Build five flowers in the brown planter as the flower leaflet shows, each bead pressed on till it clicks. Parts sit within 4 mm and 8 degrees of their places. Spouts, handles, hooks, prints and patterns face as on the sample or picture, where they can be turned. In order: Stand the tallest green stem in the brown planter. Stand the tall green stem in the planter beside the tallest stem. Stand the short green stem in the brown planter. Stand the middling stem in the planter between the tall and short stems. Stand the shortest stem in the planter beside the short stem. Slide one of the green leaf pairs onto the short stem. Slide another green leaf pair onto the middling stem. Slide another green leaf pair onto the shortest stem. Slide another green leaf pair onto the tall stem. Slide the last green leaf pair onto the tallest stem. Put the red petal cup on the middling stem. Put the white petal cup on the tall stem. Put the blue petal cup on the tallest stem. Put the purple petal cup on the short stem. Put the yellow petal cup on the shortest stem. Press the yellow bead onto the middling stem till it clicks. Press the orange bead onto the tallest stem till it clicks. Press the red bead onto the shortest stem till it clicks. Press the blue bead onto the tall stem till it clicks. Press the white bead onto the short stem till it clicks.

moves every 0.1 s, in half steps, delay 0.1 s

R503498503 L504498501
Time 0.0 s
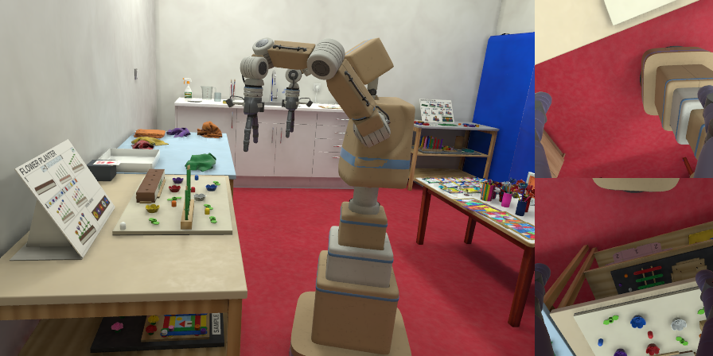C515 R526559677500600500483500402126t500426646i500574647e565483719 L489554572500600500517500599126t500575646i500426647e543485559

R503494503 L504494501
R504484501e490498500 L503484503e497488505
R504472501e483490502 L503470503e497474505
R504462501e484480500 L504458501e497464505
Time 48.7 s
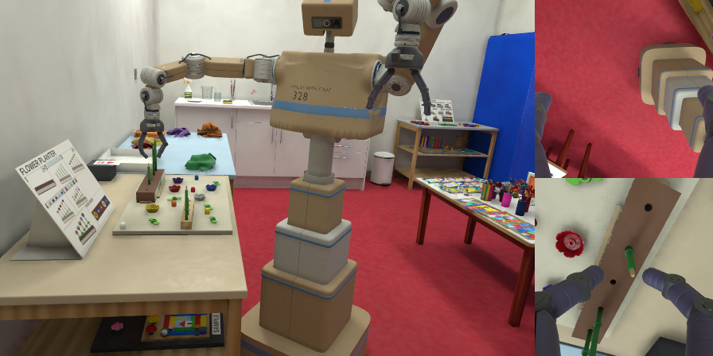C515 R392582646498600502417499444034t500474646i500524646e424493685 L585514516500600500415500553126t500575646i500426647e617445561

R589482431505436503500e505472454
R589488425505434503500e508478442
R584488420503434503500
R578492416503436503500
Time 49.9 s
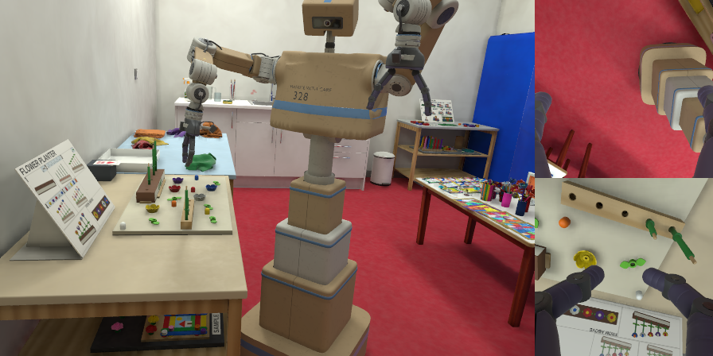C515 R435576586486599492550501414034t500474646i500524646e442485639 L585514516500600500415500553126t500575646i500426647e617446561

R516546426495454503500
R509576449495468503500
R503598470497480503500
R501594488498488501500
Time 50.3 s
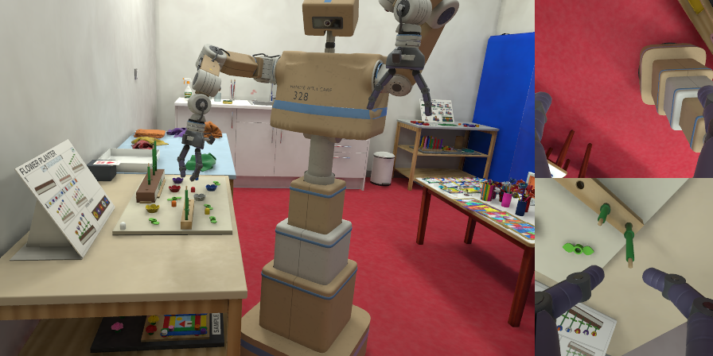C515 R438586572487598487573501432034t500474646i500525646e449493631 L585514515500600500415500553126t500575646i500426647e617445561

R500582498
R497552503
R499526506
hold
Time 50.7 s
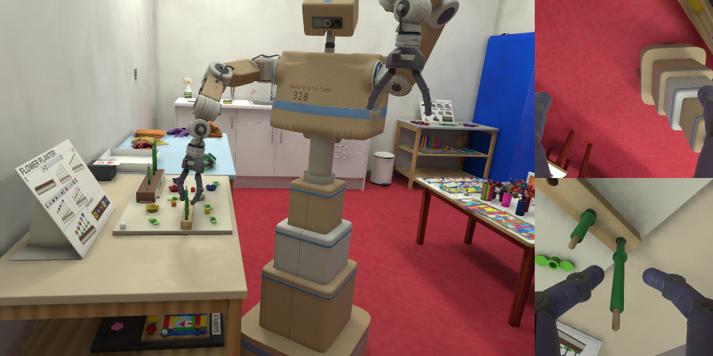C515 R439604569488598486577500436034t500474646i500525646e455506627 L585514515500600500415500553126t500575646i500426647e617445561

hold
hold
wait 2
R499498506
R498498508
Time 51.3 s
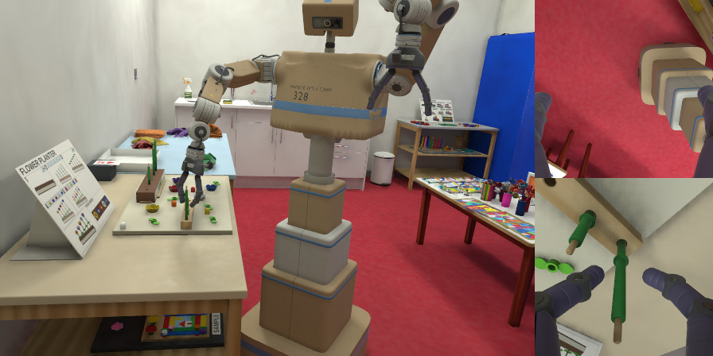C515 R438605569487598485577500436034t500474646i500525646e455507627 L585514515500600500415500553126t500575646i500426647e617446561

R498498508
hold
hold
R501500504t500502500i500498500
R501504504498500500500t500505500i500496500
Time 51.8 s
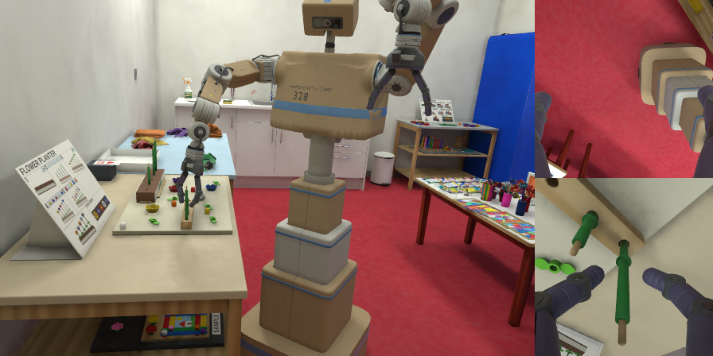C515 R438605570487598485577500436034t500474646i500525646e455508627 L585514515500600500415500553126t500575646i500426647e617446561

R501510504i500496500
R501512504t500504500i500496500
R501510504t500504500i500496500
R501506504t500504500i500496500
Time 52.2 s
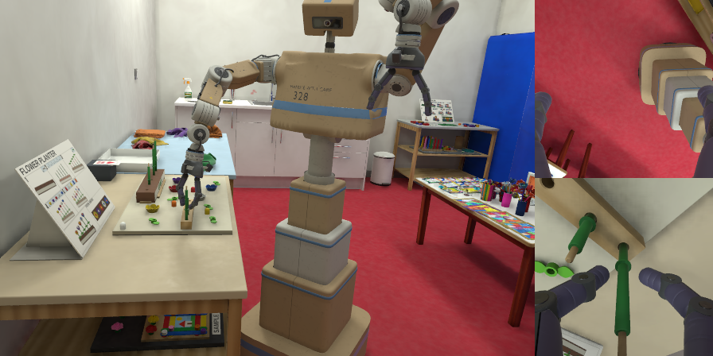C515 R438608570488598485577500436024t500480646i500520646e455510627 L585514516500600500415500553126t500575646i500426647e617446561

R501502504t500504500i500496500
Rt500504500i500496500
Rt500504500i500496500
Rt500504500i500496500
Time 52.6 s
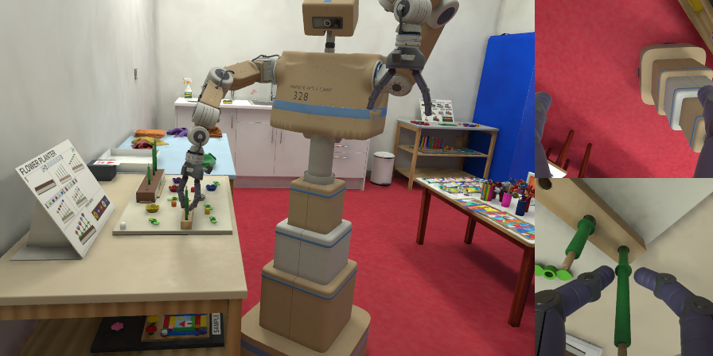C515 R438609570488598485577500436014t500485646i500516646e455510627 L585514515500600500415500553126t500575646i500426647e617446561

Rt500504500i500496500
Rt500504500i500496500
Rt500502500i500498500
Rt500502499i500495498
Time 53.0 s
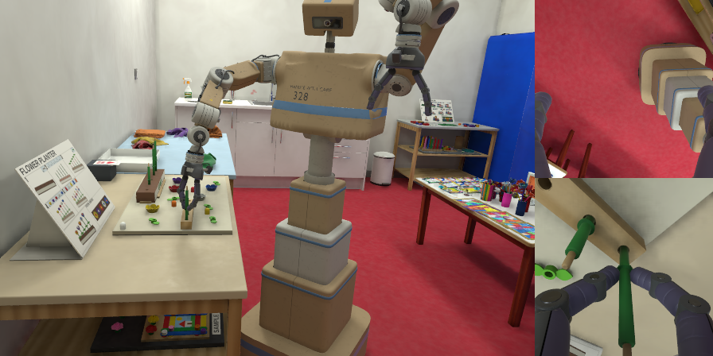C515 R438609570488598485577500436008t500489646i500513647e455510627 L585514515500600500415500553126t500575646i500426647e617446561

Rt500505497i500492496
hold
Rt500506498i500492497
hold
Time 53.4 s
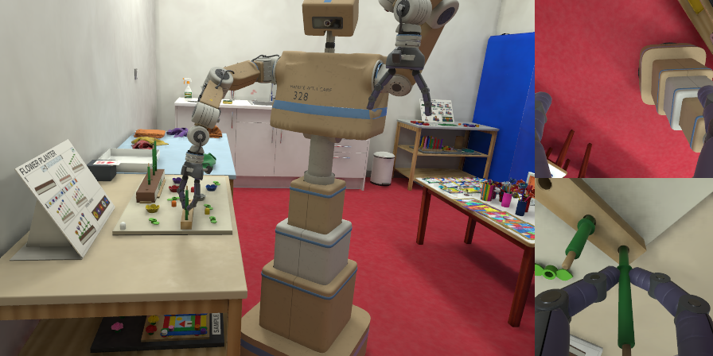C515 R438609570488598485577500436006t500489645i500512646e455510627 L585514515500600500415500553126t500575646i500426647e617446561

hold
R501496504500500502500t500505498
hold
hold
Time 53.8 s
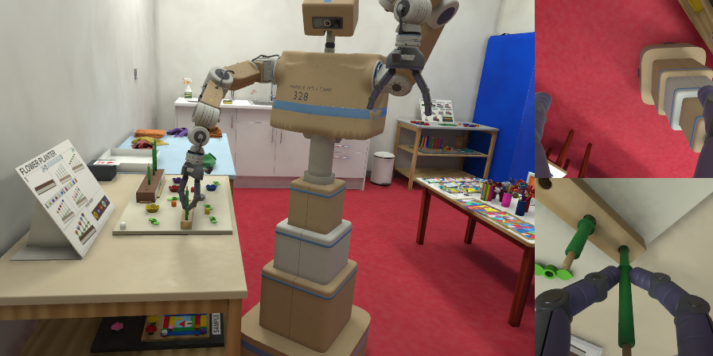C515 R438609570487598485577500436006t500489646i500512646e455510627 L585514515500600500415500553126t500575646i500426647e617446561

R501488504
R501476504
R499452506500502500500
R497426512500504498500
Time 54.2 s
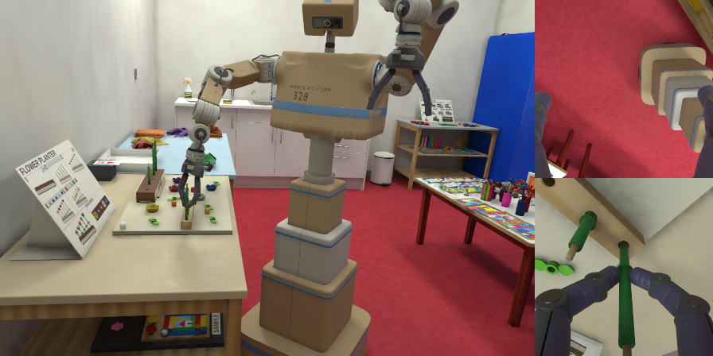C515 R438606570487598485577500436006t500489646i500512646e454508628 L585514515500600500415500553126t500575646i500426647e617446561

R493404519500506498500
R487394528500512500500
R481404543500520500500
R473420559502528499500
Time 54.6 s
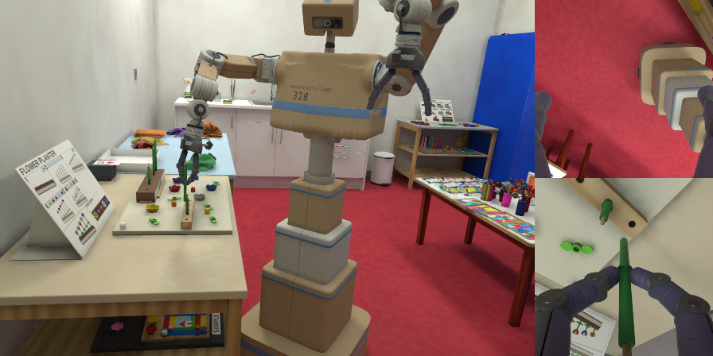C515 R435583575485598485570500429006t500489646i500512646e444491635 L585514516500600500415500553126t500575646i500426647e617445561

R464448578502538499500
R456478592502544499500
R452500601500548498500
R453510608500552500500
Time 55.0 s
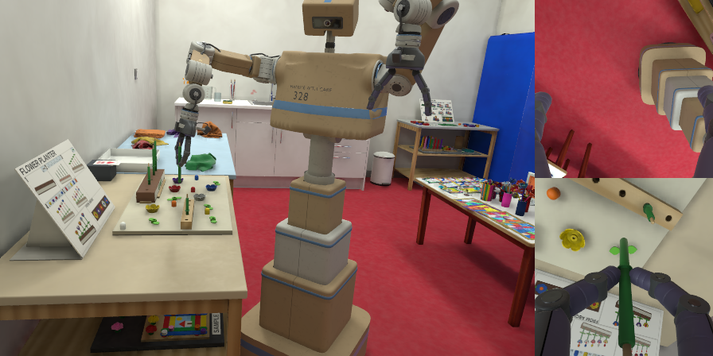C515 R426577594482598490545499411006t500489646i500512646e434488650 L585514516500600500415500553126t500575646i500426647e617446561

R452514612502554500500e464508571
R455512608502552500500e471508567
R453514608502552500500e474512572
R453514608500552500500e480510571
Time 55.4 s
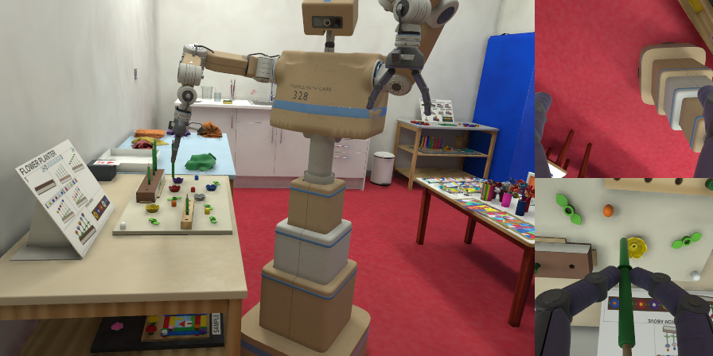C515 R416580615480598497511500401006t500489646i500512646e428489663 L585514516500600500415500553126t500575646i500426647e617445561

R453514606500552498500
R449512607500552498500
R448512602502552500500
R446514602502552500500
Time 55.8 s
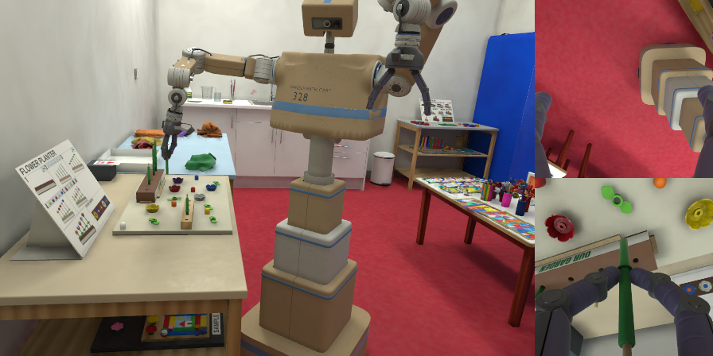C515 R403584641482598506466500406006t500489646i500512646e424493684 L585514516500600500415500553126t500575646i500426647e616446561

R442514599502552500500
R437514598501552502500
R436520585500548502500
R437526571500542502500e499510496
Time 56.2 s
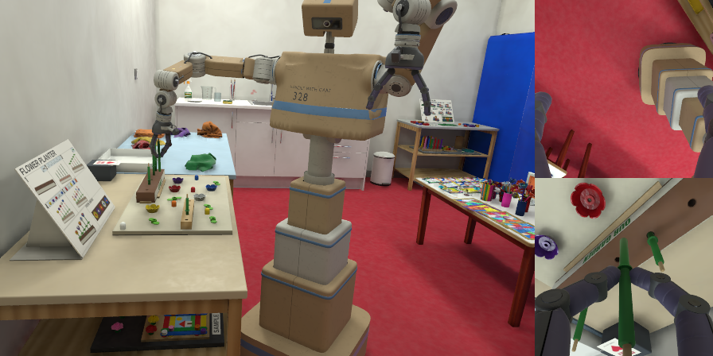C515 R389588662486598513433500426006t500489646i500512646e424497694 L585514516500600500415500553126t500575646i500426647e616446561

R451532550501532502500 Le495500495
R469536527501520502500
R484530513
R497516503500502502500
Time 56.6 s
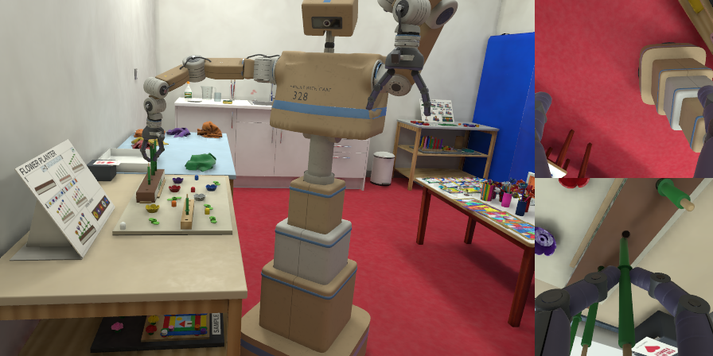C515 R381596669488598516421501438006t500489646i500512646e424500690 L585514516500600500415500553126t500575646i500426647e617446561

R504506501
hold
hold
hold
hold
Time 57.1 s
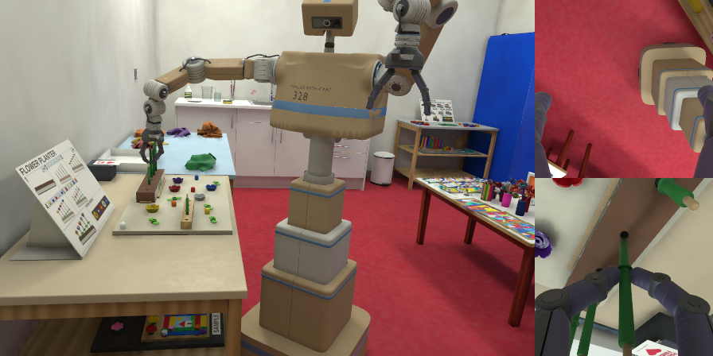C515 R381597669487598516421500439006t500489646i500512646e424501690 L585514516500600500415500553126t500575646i500426647e617446561

hold
R505496497
hold
hold
R504498501
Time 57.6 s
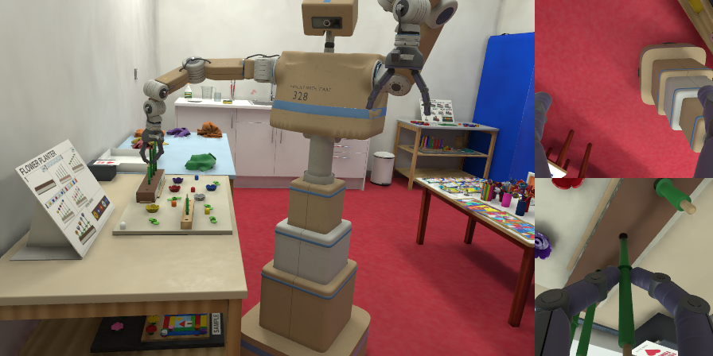C515 R381597669487598516421500439006t500489646i500512646e424501689 L585514516500600500415500553126t500575646i500426647e617446561

R504500501
R504504499
R504506499
R504510501
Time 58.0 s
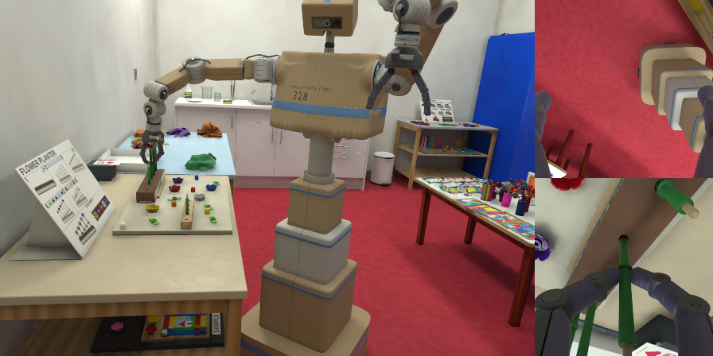C515 R381599669487598516421500439006t500489646i500512646e424501689 L585514516500600500415500553126t500575646i500426647e617446561

R504514501
R506520501
R506526501498500500500
R505532505
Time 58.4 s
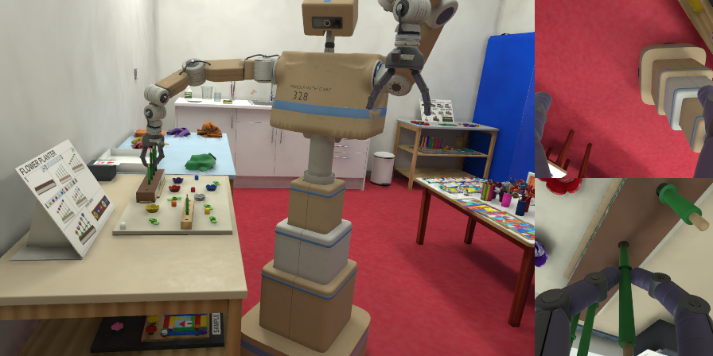C515 R381602668487598516421500439005t500490646i500512646e424503688 L585514516500600500415500553126t500575646i500426647e617446561

R503534505
R503528505
R503520505
hold
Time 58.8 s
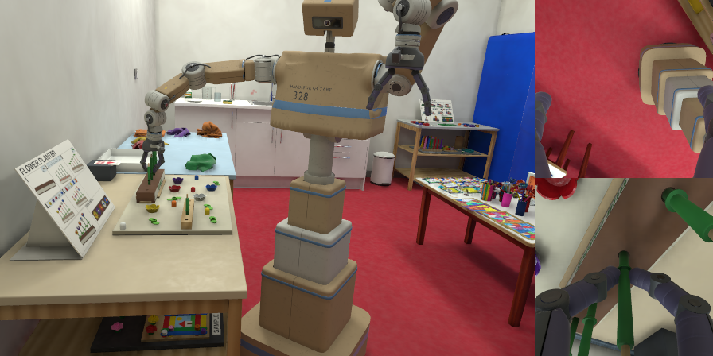C515 R381607669487598515421499439005t500489645i500511645e424507686 L585514516500600500415500553126t500575646i500426647e616446561

hold
hold
R503504503t500504499i500494499
R503496503500500498500t500501500i500498500
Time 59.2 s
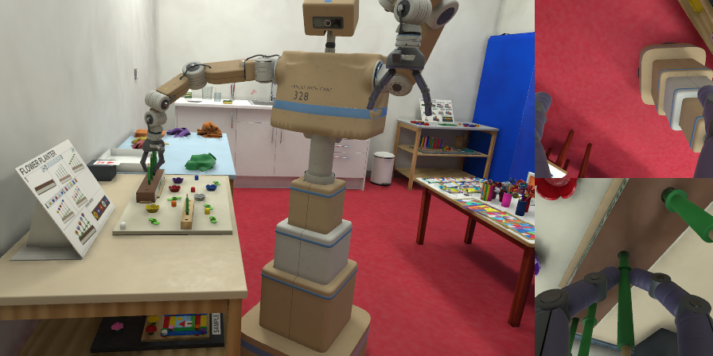C515 R381607669487598515421499439006t500489645i500511645e424507686 L585514516500600500415500553126t500575646i500426647e616446561

R503496503t500499500i500501500
R503494503t500497500i500503500
R503484503t500495500i500505500e498486493
R504472501t500486500i500513500e498482500
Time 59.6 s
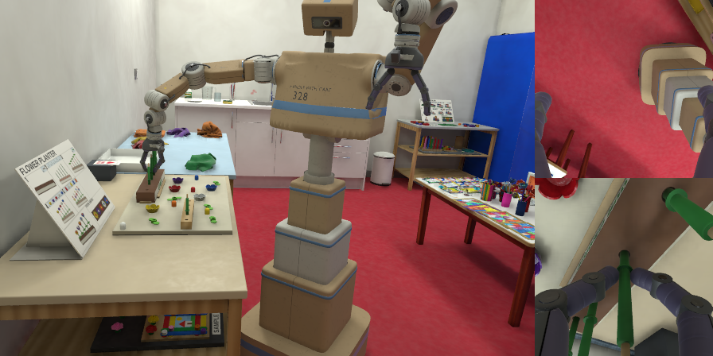C515 R381607669488598516421500439010t500487646i500514646e424506686 L585514516500600500415500553126t500575646i500426647e616446561

R507444498500498500500t500488500i500511500e497472512
R511418490500496500500t500492500i500507501
R520402476500490500500i500503501
R531402460502484500500
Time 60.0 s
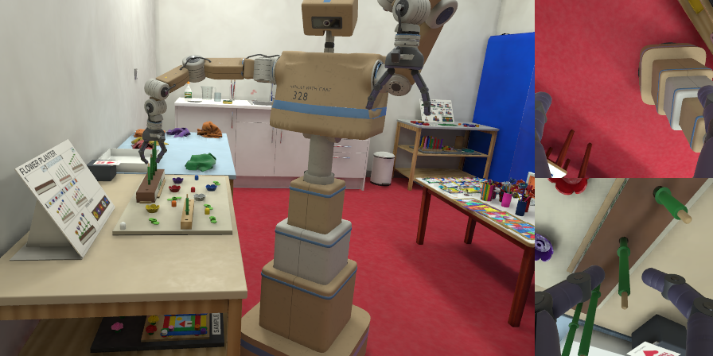C515 R383591666487598514423499436033t500475646i500524646e424497692 L585514516500600500415500553126t500575646i500426647e617446561

R542418438502474500500
R553444420502466499500
R560472408500462498500
R565494403500460500500e502486433
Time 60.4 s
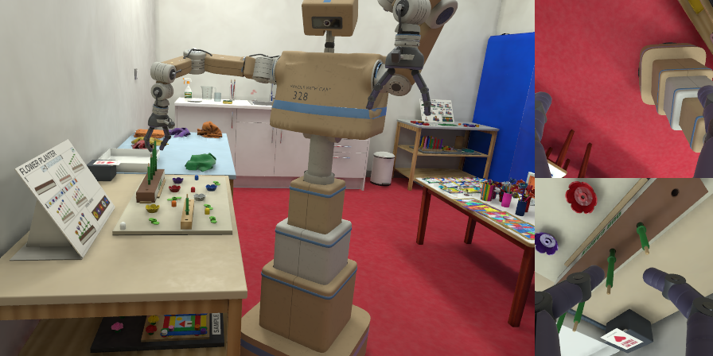C515 R392579652484598512438500422034t500474646i500525647e424493689 L585514516500600500415500553126t500575646i500426647e616446561

R569504398500458500500e507480423
R568506399500458498500e511488416
R568508399500456498500e514496417
R569510398498456500500e522496413
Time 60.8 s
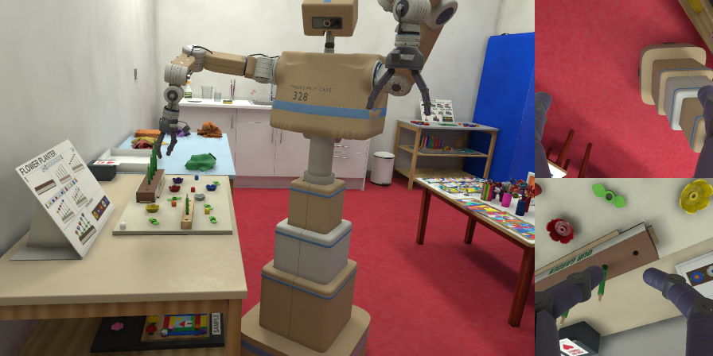C515 R406580630481598508466501406034t500474646i500525647e425489674 L585514516500600500415500553126t500575646i500426647e616446561

R566508399498458500500e528502412
R567508397498456500500e534506412
R569508398498456500500
R566510399498456500500
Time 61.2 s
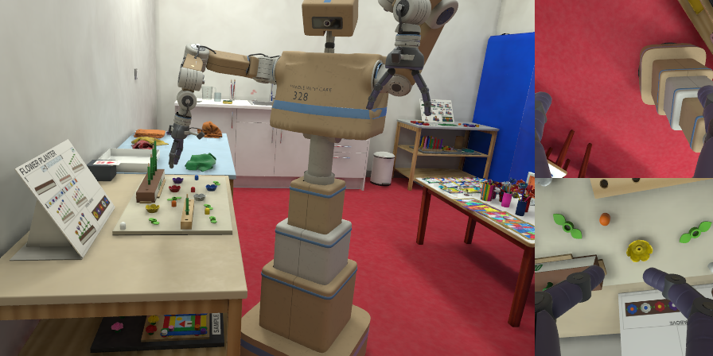C515 R422583604480598500502500400034t500474646i500525647e433490651 L585514516500600500415500553126t500575646i500426647e617446561

R562522406498460500500
R556538415500464500500
R543562436500472500500
R530582456498480500500
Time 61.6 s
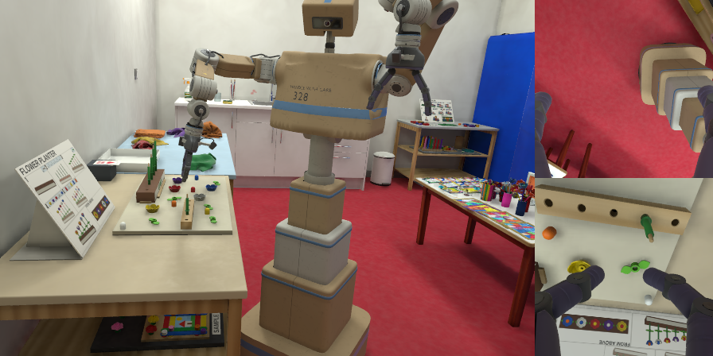C515 R433590586481598496527501404034t500475646i500525647e442494638 L585514515500600500415500553126t500575646i500426647e617446561

R516586475498488500500
R506574493498496501500
R502552500498498501500
R499526504
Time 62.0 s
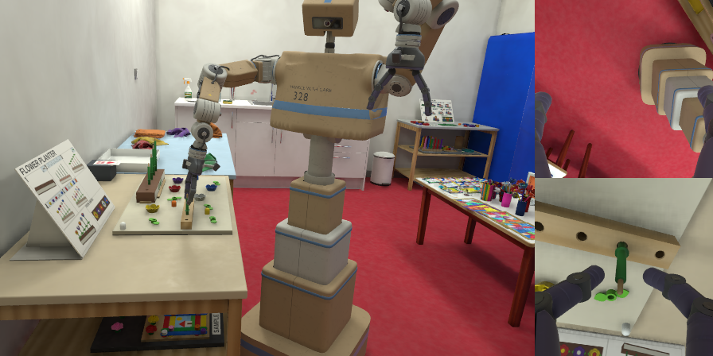C515 R437608581482598494534501406034t500475646i500525647e450507631 L585514515500600500415500553126t500575646i500426647e617446561

R499508504
hold
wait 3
R499498506
R498498508
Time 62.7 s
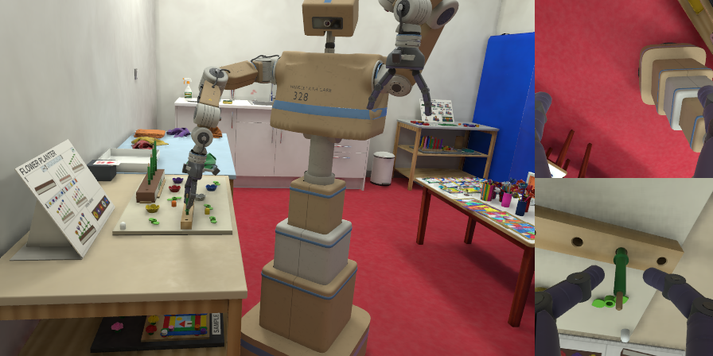C515 R437610581481598493534500406034t500475646i500525647e451510631 L585514515500600500415500553126t500575646i500426647e617446561

hold
hold
R501500504t500503500i500496500
R501504504498500500500t500504500i500495500
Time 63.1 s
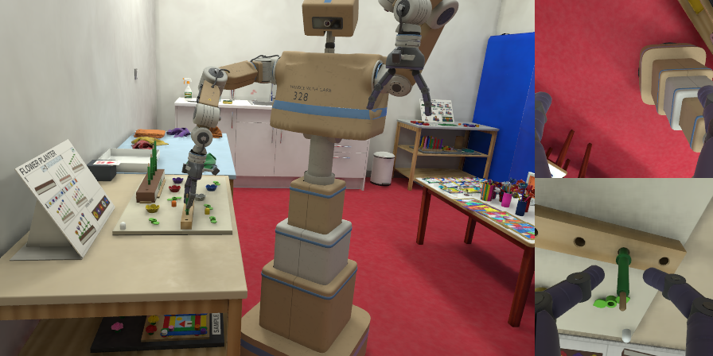C515 R436610581481598493534500406034t500475646i500525647e450510631 L585514516500600500415500553126t500575646i500426647e617446561

R501510504t500504500i500495500
R501514504t500504500i500495500
R501512502t500504500i500495500
R501506502t500504500i500495500
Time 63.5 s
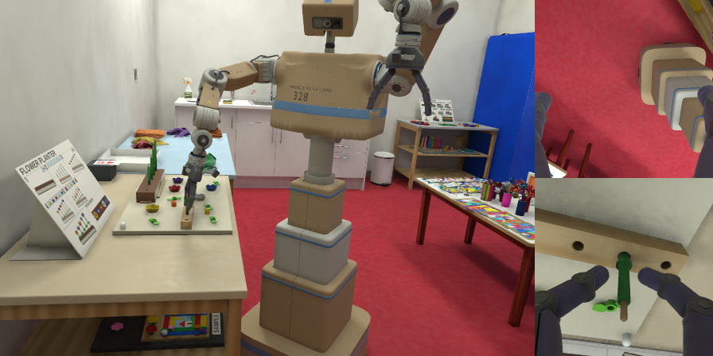C515 R436613582482598493534500406023t500480646i500519647e451512631 L585514516500600500415500553126t500575646i500426647e617446561

Rt500504500i500495500
Rt500504500i500495500
Rt500504500i500495500
Rt500504500i500495500
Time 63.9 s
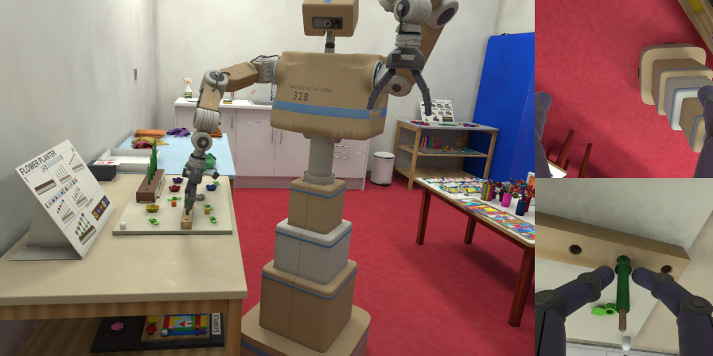C515 R436614581482598493534500406013t500484646i500514647e451513631 L585514515500600500415500553126t500575646i500426647e617446561

Rt500504500i500495500
Rt500502500i500497500
Rt500502499i500495498
Rt500505498i500491496
hold
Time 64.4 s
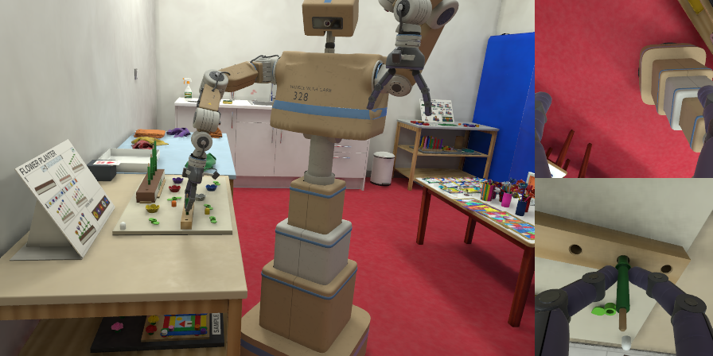C515 R436614581482598493534499406007t500487646i500510647e451513631 L585514516500600500415500553126t500575646i500426647e617446561

Rt500506498
Ri500491497
R501490504
R499478504
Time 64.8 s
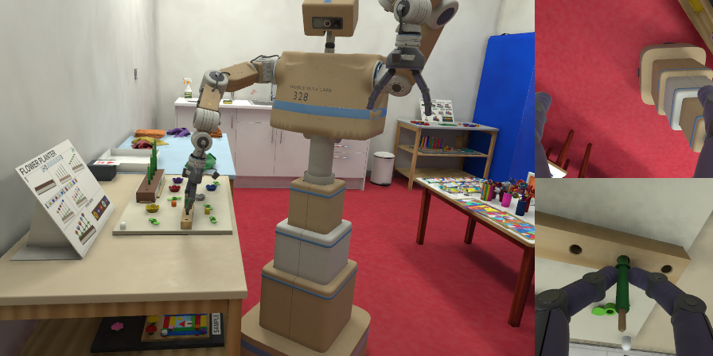C515 R436614582482598493534500406005t500488646i500510647e451512631 L585514516500600500415500553126t500575646i500426647e617446561

R497454505502502500500
R496430509
R488416522500504500500
R476412537500508500500e461436532
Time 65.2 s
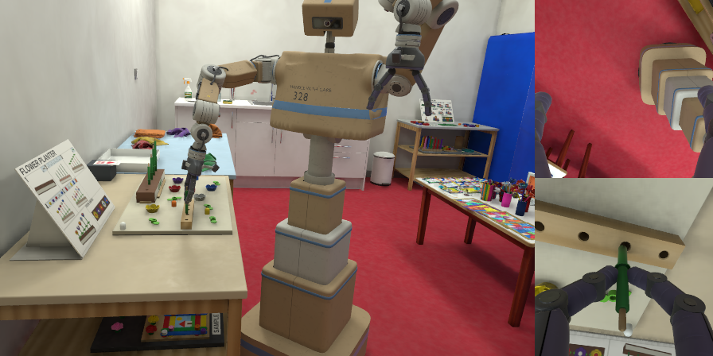C515 R436605582481598493534500406005t500487646i500510647e448507632 L585514515500600500415500553126t500575646i500426647e617446561

R463430559500512500500
R454450577500516498500
R449470590502518499500
R447484598502520500500
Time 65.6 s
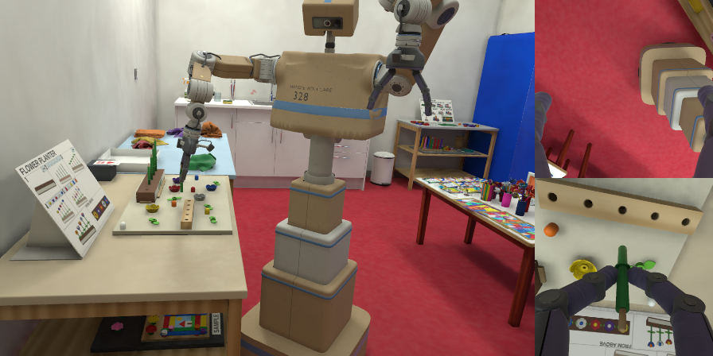C515 R427589596481598495524499403005t500487646i500510647e434494649 L585514516500600500415500553126t500575646i500426647e617446561

R446488600500522500500
R445490598500520500500e468490579
R436492593502520500500e475492574
R428492583502520500500e482500564
